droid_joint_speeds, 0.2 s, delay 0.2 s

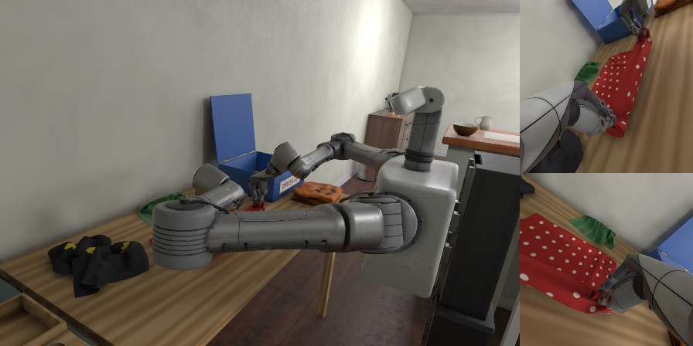R joints 71 61 -73 132 49 -89 98, 591 -171 908, -4 1 -100, 98 -19 -4, 0, tips 17 43 135, 26 55 136, 5 51 135, -11 51 131. L joints 74 68 -75 128 63 -52 42, 591 142 908, -1 2 -100, -73 68 2, 0, tips 19 -50 133, 28 -55 136, 5 -52 136, -11 -52 131. Torso joints 623. Base. Camera -2 921 1426, 45 -84 -31, -87 -50 7

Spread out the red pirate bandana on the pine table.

[-0.17, 0.05, -0.04, 0.17, -0.09, 0.07, 0.00, 1.00, 0.000, 0.000, 0.000, 0.000, 0.000, 0.000, 0.000, 0.000, 0.000, 0.000, 0.000, 0.000, -0.17, 0.02, -0.05, 0.20, -0.26, -0.06, 0.18, 1.00, 0.000, 0.000, 0.000, 0.000, 0.000, 0.000, 0.000, 0.000, 0.000, 0.000, 0.000, 0.000, 0.000, 0.000, 0.000, 0.00]
